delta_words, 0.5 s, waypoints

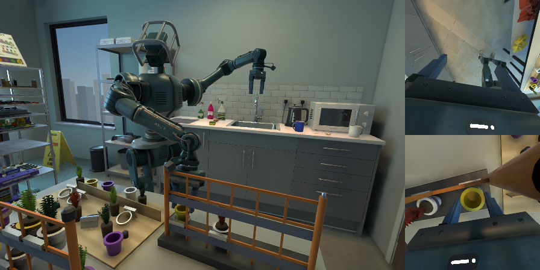R -53 364 575, -10 97 -24, -92 1 40, 53. L 317 -3 1199, 0 100 0, -70 0 -71, 110. Base. Camera 482, 1 22 98, 100 -3 0

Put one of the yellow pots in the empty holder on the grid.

R down 23 tipaway 0 close 5 L right 0 B500500500
